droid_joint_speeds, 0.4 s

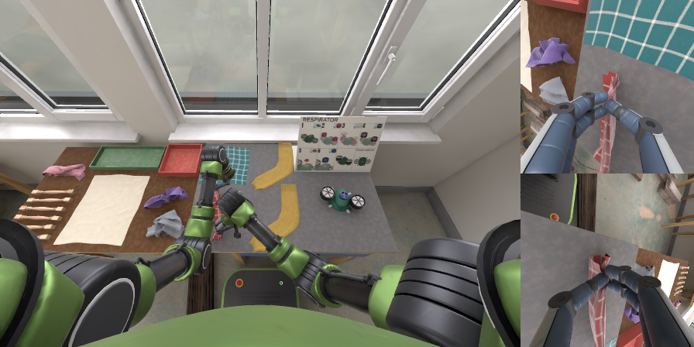R joints -50 6 101 -4 -109 -61, 324 164 850, -19 54 -82, -27 77 57, 0, tips 0 -8 145, 12 5 146, -12 7 147. L joints -6 12 94 14 -101 111, 530 206 851, -8 42 -91, 19 -89 -42, 0, tips 0 5 145, 12 -7 147, -12 -6 147. Torso joints 641. Base. Head 0 57. Camera 103 1 1633, 54 0 -84, 0 -100 0

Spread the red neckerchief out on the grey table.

[0.12, -0.10, 0.00, 0.00, 0.11, -0.11, 1.00, 0.000, 0.000, 0.000, 0.000, 0.000, 0.000, 0.000, 0.000, 0.000, -0.11, 0.04, -0.17, -0.02, 0.15, 0.08, 1.00, 0.000, 0.000, 0.000, 0.000, 0.000, 0.000, 0.000, 0.000, 0.000, 0.000, 0.000, 0.000, 0.000, 0.00, 0.00]
